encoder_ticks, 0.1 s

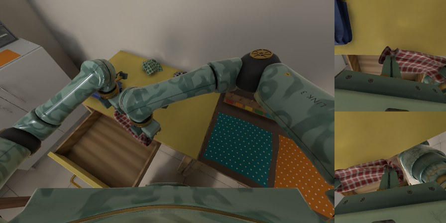R joints 91 -2 -103 100 107 -94 172, 347 78 838, 0 0 -100, -64 -77 -1, 2. L joints 49 36 -46 110 109 -141 67, 454 206 839, 0 1 -100, -64 -77 -1, 2. Torso joints 284. Base. Head 0 58. Camera 157 0 1304, 53 0 -85, 0 -100 0
3081,2027,871,3186,3262,978,4008,2,2603,2457,1529,3300,3285,447,2807,2,284,0,0,2048,2047,2707

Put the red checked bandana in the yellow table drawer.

3081,2026,870,3186,3262,978,4010,0,2603,2457,1529,3300,3284,447,2807,0,284,0,0,2115,2047,2707
